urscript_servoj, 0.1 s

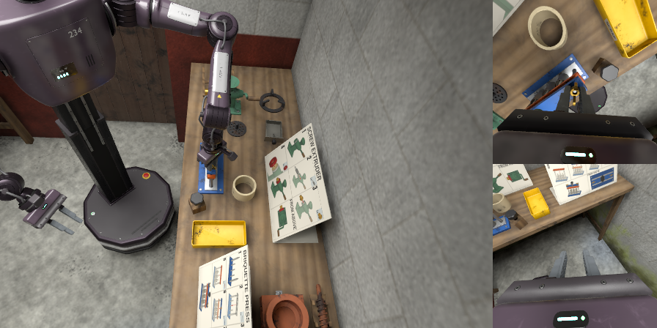R joints 17 92 -84 130 20 -21 -119, 355 -266 216, 66 26 -71, 38 -93 0, 31. L joints 81 43 -109 92 -65 -7 -38, 472 218 183, 0 0 -100, 6 -100 0, 17. Torso joints 930. Base. Camera 906 -224 1162, -30 47 -83, 73 67 12
servoj([0.3012, 1.6014, -1.4607, 2.2712, 0.3524, -0.3664, -2.0711]) # right
rq_move(184) # right
servoj([1.4187, 0.7472, -1.9047, 1.5980, -1.1310, -0.1232, -0.6637]) # left
rq_move(216) # left
set_torso([0.930])
set_base([0.000, 0.000, 0.0000])

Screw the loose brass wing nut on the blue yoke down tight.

servoj([1.4602, 0.7351, -1.9641, 1.6026, -1.1027, -0.0955, -1.0812]) # left
rq_move(254) # left
set_base([0.000, 0.000, -0.0002])
